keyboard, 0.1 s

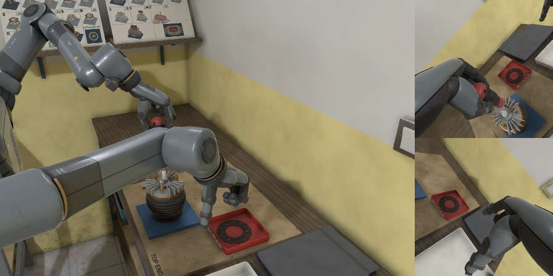R 28 455 597, -1 100 1, 68 0 73, 71, tips 17 -13 122, 29 105 124, 6 43 74, -13 40 66. L -146 386 878, 0 100 0, -99 0 -17, 25, tips 17 -25 124, 25 -68 125, 6 -66 124, -14 -43 56. Base. Camera 738, -1 43 90, 100 2 0

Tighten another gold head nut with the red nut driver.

L> e10 x15
